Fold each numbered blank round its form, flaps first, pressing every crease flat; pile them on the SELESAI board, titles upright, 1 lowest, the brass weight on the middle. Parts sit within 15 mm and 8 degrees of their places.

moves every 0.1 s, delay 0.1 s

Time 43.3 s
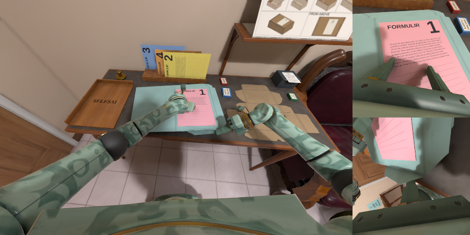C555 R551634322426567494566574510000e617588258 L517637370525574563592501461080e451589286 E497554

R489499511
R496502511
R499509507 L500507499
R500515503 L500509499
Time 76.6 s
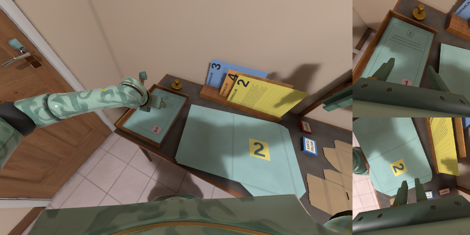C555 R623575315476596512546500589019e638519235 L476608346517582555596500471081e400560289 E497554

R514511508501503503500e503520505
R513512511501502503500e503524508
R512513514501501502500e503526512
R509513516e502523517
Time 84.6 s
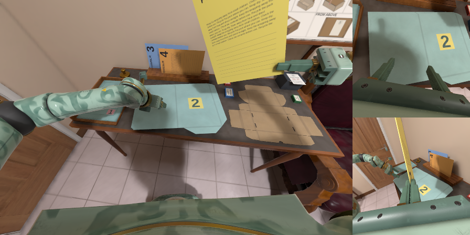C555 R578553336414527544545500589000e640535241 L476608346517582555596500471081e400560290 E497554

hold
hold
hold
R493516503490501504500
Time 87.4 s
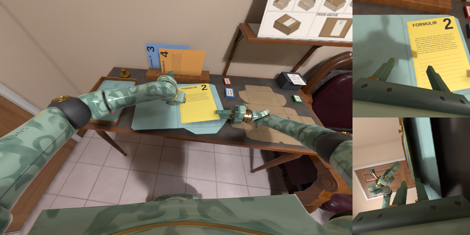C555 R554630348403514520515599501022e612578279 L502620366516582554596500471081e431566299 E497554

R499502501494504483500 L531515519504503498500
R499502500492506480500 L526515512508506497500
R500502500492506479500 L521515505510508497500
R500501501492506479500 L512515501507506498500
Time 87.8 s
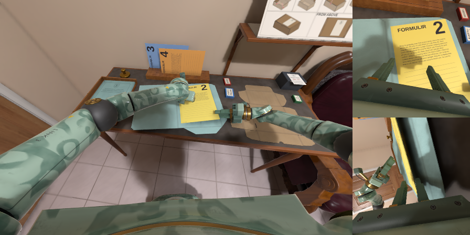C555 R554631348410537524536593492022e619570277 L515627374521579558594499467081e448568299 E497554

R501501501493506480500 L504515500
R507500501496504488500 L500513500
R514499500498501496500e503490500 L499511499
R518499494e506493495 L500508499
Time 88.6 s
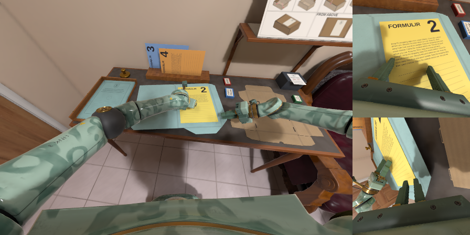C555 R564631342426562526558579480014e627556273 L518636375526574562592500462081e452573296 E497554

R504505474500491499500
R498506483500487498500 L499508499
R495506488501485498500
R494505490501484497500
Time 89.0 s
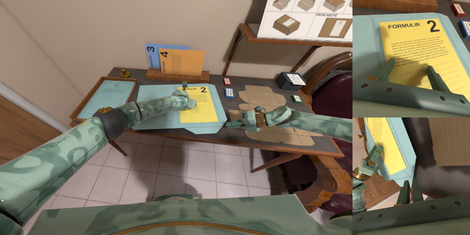C555 R566633330424563517562578488009e631555268 L518636375525574563592501461081e452573296 E497554

R494505491501483497491
R493505491501483497500
R494505491501485497500
R497503495500491498500
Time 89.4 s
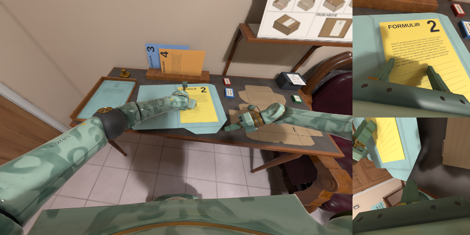C555 R564635325425566499566575506000e628556272 L518636375525573563592501461081e452573296 E497554

hold
hold
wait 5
R500501502
hold
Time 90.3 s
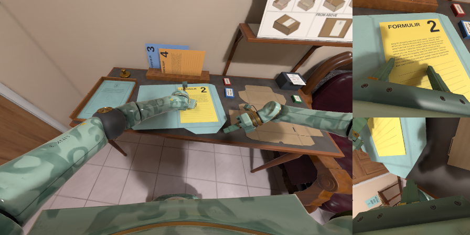C555 R563636324426567493566574511000e627556274 L518636375525573563592501461081e452573296 E497554

hold
hold
R497511501 L499506499
R493521501 L499504499
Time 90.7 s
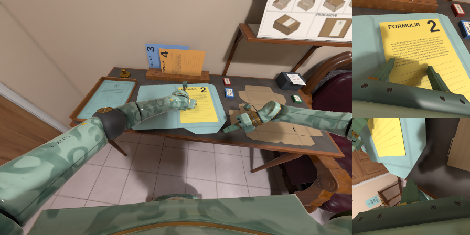C555 R563637324426567494566574511000e627557275 L518636375525574563592501461081e452573296 E497554

R485515500
R482504499
R487497499
R496494501
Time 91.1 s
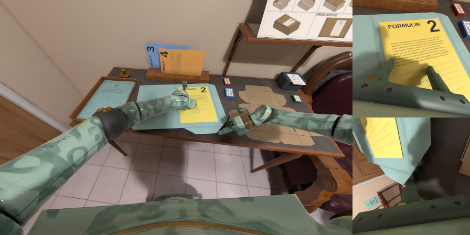C555 R557642324426567493566574511000e624560277 L518636375525574562592501461081e452573296 E497554

R499489503
R498485506
R496483511
R492485514
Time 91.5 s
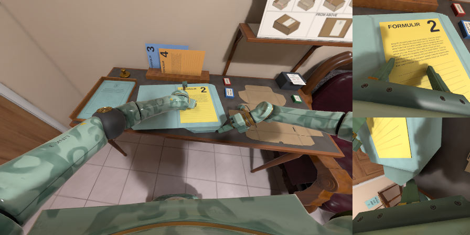C555 R556637325426567493566574511000e624558277 L518636375525574562592501461081e452573296 E497554

R485489513e492495513
R481494512
R486499511
R495503511
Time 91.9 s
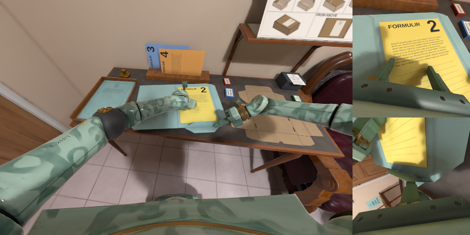C555 R550633331426567493566574511000e621557282 L518637375525574562592501461081e452573296 E497554

R499509507
R500514503 L499505499
R500516500 L499506499
R500516500 L500507499
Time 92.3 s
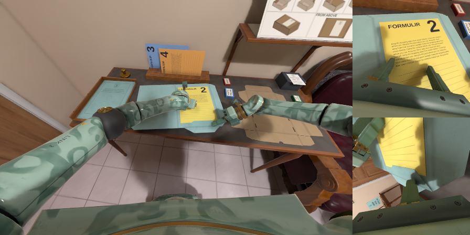C555 R549637334425566493565575511000e618559284 L518637376525574563592501461081e452573296 E497554

R500516500
hold
hold
hold
hold
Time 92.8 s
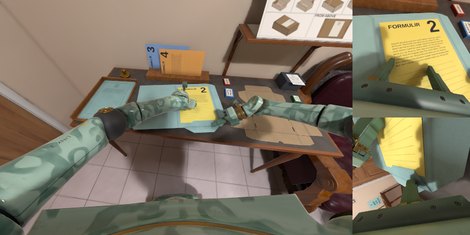C555 R550637334424565493564576511000e618560285 L519637376526573563592501461081e453574297 E497554

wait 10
R500499500
R504485500500502497500 L500506500
R521484505499510499500
R541493511499517500500
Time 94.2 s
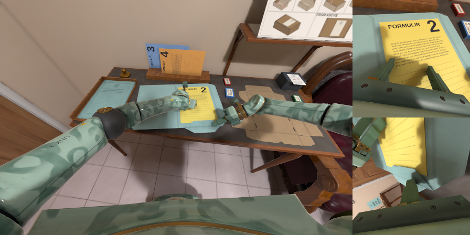C555 R550634333426567494566575511000e620558283 L519636375525574562592501461081e452573296 E497554

R550502515499513500500 L499506500
R548506516
R537511512
R525516506
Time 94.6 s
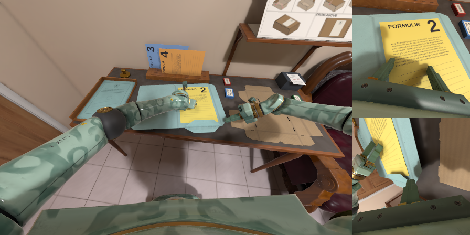C555 R569633339426567506567574498000e624557277 L518637375525574562592501462081e452573296 E497554

R511520503
R500521501
R489513500
R483504500
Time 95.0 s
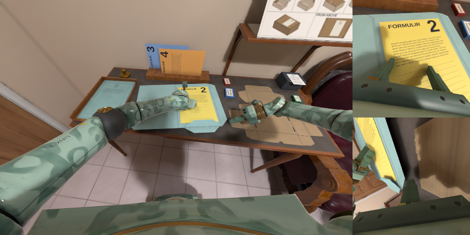C555 R576641341426567506567575498000e621562280 L518637375525574562592501462081e452573296 E497554

R488498500
R495494500
R496489500
R493485501
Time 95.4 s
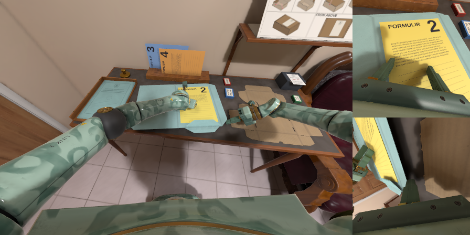C555 R571641341426567506567574498000e621562280 L518637375525574562592501462081e452573296 E497554

R487483503e503488502
R484484507
R484491518
R485497526
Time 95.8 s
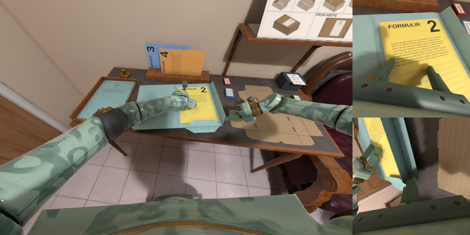C555 R566634342426567506567574498000e622557280 L518636375525574563592501462081e452573296 E497554

R485502519
R486505506500501500500
R491510501
R496515500
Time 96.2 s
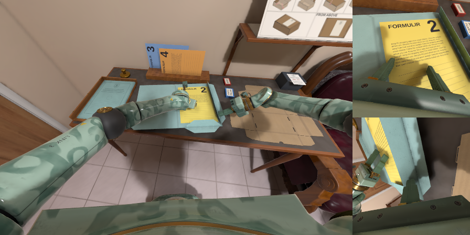C555 R560634349426567506567574498000e617559286 L518636375525574562592501462081e453573296 E497554

R499518500
R502518500
R502518500
hold
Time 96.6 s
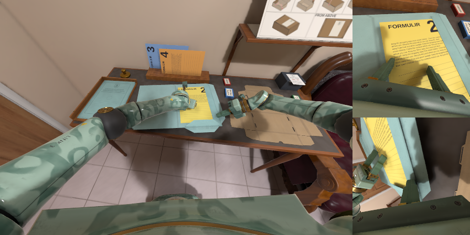C555 R559637350424565506565576498000e615562288 L518637376525574563592501461081e453573297 E497554

hold
hold
hold
R502503500
R502491500 L500504500
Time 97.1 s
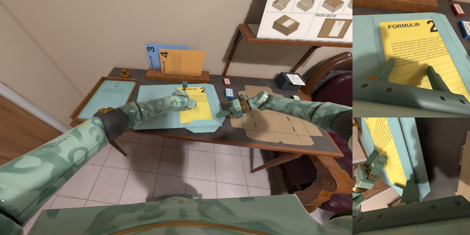C555 R559637350424564506565576498000e615562288 L519637376526573563592501461081e453574297 E497554

R501490500 L499496500
R500493500 L495488500
L477487499
L455495498
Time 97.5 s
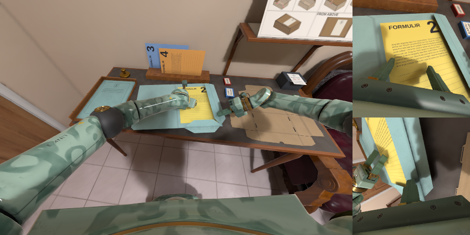C555 R559634348426567506567575498000e617559285 L518634375525574562592500462081e450572297 E497554

L446500498
L445501498
L445501498500500500500
R502500502500501500500 L449502498
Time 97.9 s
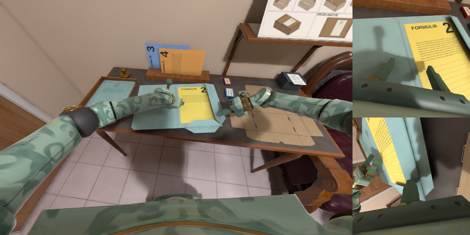C555 R559634349426567506567574498000e617559285 L496633374526574562592500462081e428572296 E497554

R511502517499505500500 L468506498
R518504529497509500500 L490511499
R514510521 L500513501
R506513507500502500500 L500512499
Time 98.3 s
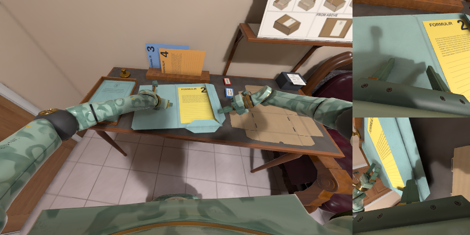C555 R563634356426567510566574491000e614561288 L482636373526574562592500462081e417572293 E497554

R501508500 L498508494
R500503500500501500500 L496508489
L493508484
L491508481
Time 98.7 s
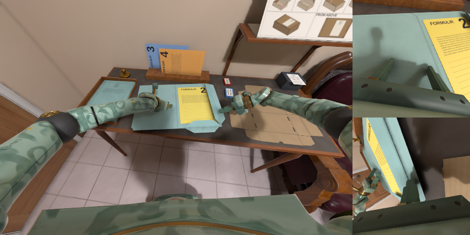C555 R565638358426566512566575490000e611563290 L482637372526573563592501461081e416574292 E497554

L492508482
L494508485
L495508490
R500500500 L497506495
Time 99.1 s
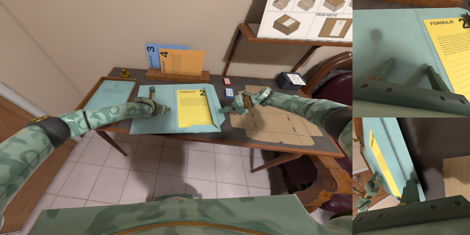C555 R565638358426566512566575490000e611563290 L479637366526573563592501461081e410575289 E497554

R500492500 L498498497
R497484499 L498490494498499499483
R482483493 L498488480502499498500
R469488488 L498493464506498497483
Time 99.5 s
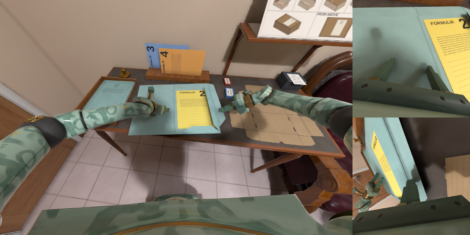C555 R564634357426567511566574489000e613561288 L478635363526574562592500461064e408574288 E497554

R476500491 L497497457508498497500
R489512497 L497498456508498497484
R496521499 L497499457507498497500
R499524500 L497498457508499497484
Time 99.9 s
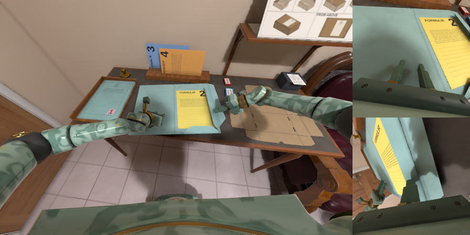C555 R555634354427567512566574490000e614560288 L477633346527566570593500464031e399580277 E497554

R501518499 L497498456508499497500
L498500457508498497484
L498500459508498497500
L498499461507499497500e491510472
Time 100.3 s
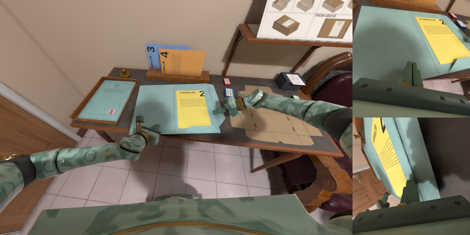C555 R555637355425565512564576490000e612564290 L476632327528556578594500466000e393588264 E497554

R501516499 L499500476504499498500
hold
hold
hold
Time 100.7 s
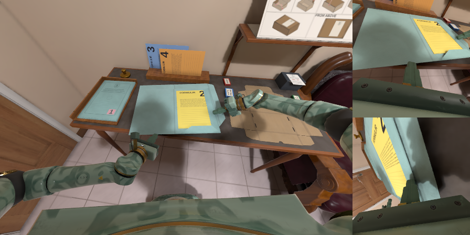C555 R555637355425565512564576490000e612564290 L476632316529550582594500467000e391591257 E497554

L500500502
hold
L499511501500501500500
L497530501500502500500
L497532506500502500500
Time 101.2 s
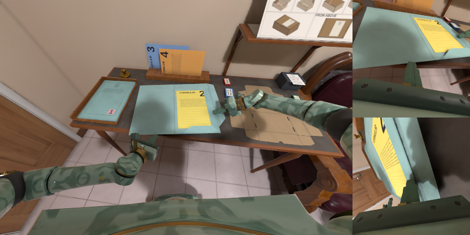C555 R554637355425565512564576490000e612564289 L475636316530550582594500466000e391591256 E497554

L498518517
L500501521
L501490514
L503478507
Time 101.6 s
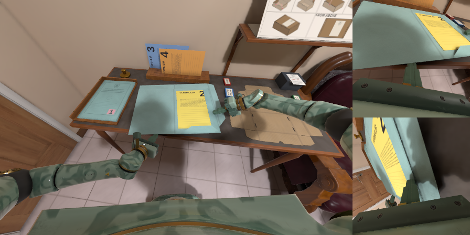C555 R554637355425565512564576490000e612564289 L474641322531549581594500465000e392591258 E497554

L507467504
L516461504
L526462503e515501519
L535467503
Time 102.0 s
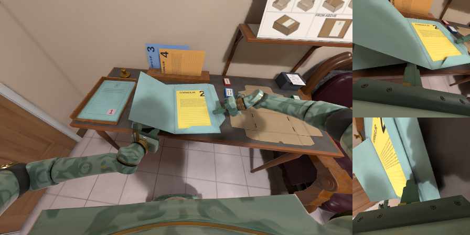C555 R555637355425565512564576490000e612564289 L479627323531550581594500465000e392589261 E497554

L542475503
L546486502
L547497502
L545508502
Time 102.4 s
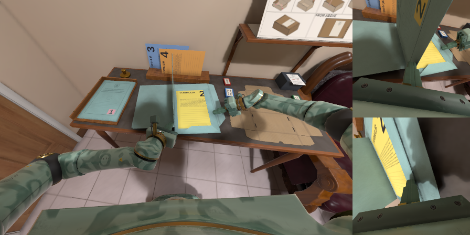C555 R554637355425565512564576490000e612564289 L498617323531550581594500465000e407594270 E497554

L541517502
L533522502
L524525502
R501509499 L508519511497501500500
